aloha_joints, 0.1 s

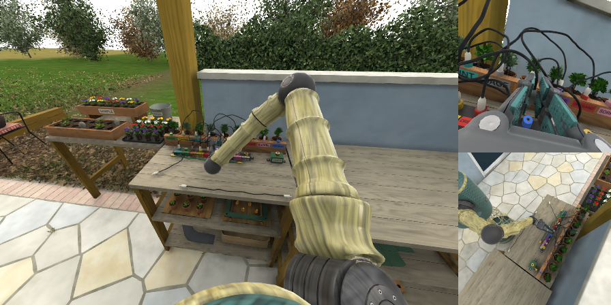R joints 123 41 20 113 15 93 141, 814 -489 120, 73 -69 -1, -69 -73 0, 12. Torso joints 569. Base. Head -36 35. Camera 122 -53 615, 66 -48 -57, -59 -81 0
[2.150, 0.710, 0.354, 1.976, 0.262, 1.623, 2.454, 0.11, 0.569, 0.000, 0.000, 0.000, -0.626, 0.611]

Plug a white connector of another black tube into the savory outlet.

[2.136, 0.711, 0.353, 1.974, 0.255, 1.628, 2.463, 0.00, 0.569, 0.000, 0.000, 0.000, -0.625, 0.610]
